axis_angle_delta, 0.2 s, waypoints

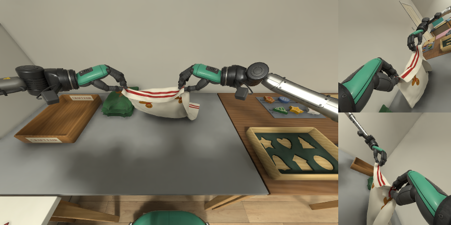R 528 -57 243, 26 57 -78, 32 71 62, 0, tips 16 43 121, 21 59 125, 4 58 124, -13 54 122, -28 56 109. L 528 181 244, 35 -52 -78, -45 64 -63, 0, tips 16 -46 121, 20 -57 125, 5 -55 123, -13 -52 122, -28 -54 109. Base. Head 0 36. Camera 150 0 481, 71 0 -70, 0 -100 0

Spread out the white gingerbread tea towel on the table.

right position: -0.1 0.1 -0.1; rotation: 0.19 0.63 0.76 0.2; thumb: 0.1 0.9 -0.4; index: 0.0 -1.0 -0.3; middle: 0.0 -0.3 -0.1; ring: 0.0 0.0 0.0; little: 0.0 0.0 0.0
left position: 0.0 0.1 -0.1; rotation: 0.67 0.44 -0.60 0.3; gripper: 0.0; thumb: 0.2 -1.5 -0.7; index: 0.0 1.3 -0.5; middle: 0.0 0.2 -0.1; little: 0.0 0.0 0.0
